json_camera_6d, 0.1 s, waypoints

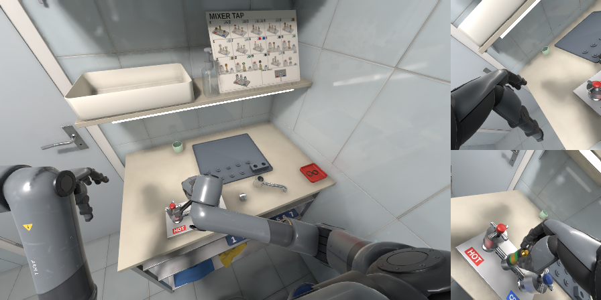R -121 185 617, -2 72 70, -55 -59 59, 21, tips 17 27 124, 25 64 125, 6 63 124, -13 42 57. L -368 131 461, 0 73 68, 26 65 -71, 96, tips 17 13 122, 29 -106 123, 6 -107 125, -18 -107 121. Base. Camera 682, 0 -73 -68
{"right": {"position": [-0.121, 0.185, 0.617], "rotation": [-0.833, 0.372, -0.409, -0.552, -0.590, 0.589], "gripper": 0.021, "thumb": [0.017, 0.027, 0.124], "index": [0.025, 0.064, 0.125], "middle": [0.006, 0.063, 0.124], "ring": [-0.013, 0.042, 0.057]}, "left": {"position": [-0.368, 0.131, 0.461], "rotation": [0.964, -0.182, 0.192, 0.264, 0.654, -0.709], "gripper": 0.096, "thumb": [0.017, 0.013, 0.122], "index": [0.029, -0.106, 0.123], "middle": [0.006, -0.107, 0.125], "ring": [-0.018, -0.107, 0.121]}, "base": [0.000, 0.000, 0.000]}

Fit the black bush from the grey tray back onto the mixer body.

{"right": {"position": [-0.121, 0.187, 0.617], "rotation": [-0.835, 0.371, -0.406, -0.549, -0.594, 0.587], "gripper": 0.006, "thumb": [0.018, 0.042, 0.120], "index": [0.024, 0.055, 0.122], "middle": [0.006, 0.056, 0.122], "ring": [-0.013, 0.041, 0.057]}, "left": {"position": [-0.367, 0.131, 0.461], "rotation": [0.964, -0.180, 0.194, 0.265, 0.655, -0.707], "gripper": 0.096, "thumb": [0.017, 0.013, 0.122], "index": [0.029, -0.106, 0.123], "middle": [0.006, -0.107, 0.125], "ring": [-0.018, -0.107, 0.121]}, "base": [0.000, 0.000, 0.000]}
